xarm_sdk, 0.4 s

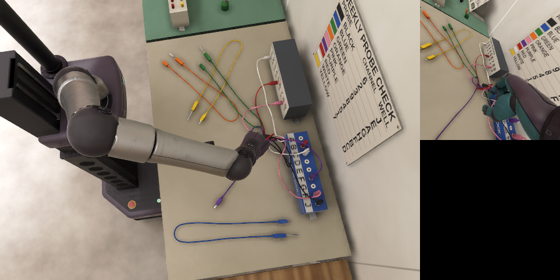R 542 -208 195, 6 -5 -100, 57 82 0, 9, tips 15 30 124, 15 63 125, 6 44 75, -10 40 66, -21 39 60. Base. Camera 422 -490 1168, 0 33 -94, 99 -14 -5
arm.set_servo_cartesian([541.6, -208.3, 194.9, -179.7, 4.5, 145.2])
arm.set_gripper_position(79)
arm.move_thumb(15.1, 29.7, 124.3)
arm.move_index(15.1, 63.5, 125.4)
arm.move_middle(6.4, 43.7, 74.8)
arm.move_ring(-9.7, 40.2, 65.9)
arm.move_little(-21.4, 38.9, 59.7)
base.move(0.0, 0.0, 0.0)

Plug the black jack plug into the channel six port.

arm.set_servo_cartesian([580.0, -127.5, 161.2, -179.9, 22.0, 145.2])
arm.set_gripper_position(82)
arm.move_thumb(15.0, 29.3, 124.2)
arm.move_index(14.8, 64.7, 125.4)
arm.move_middle(6.3, 43.7, 74.8)
arm.move_ring(-9.7, 40.2, 65.7)
arm.move_little(-21.2, 38.9, 59.7)
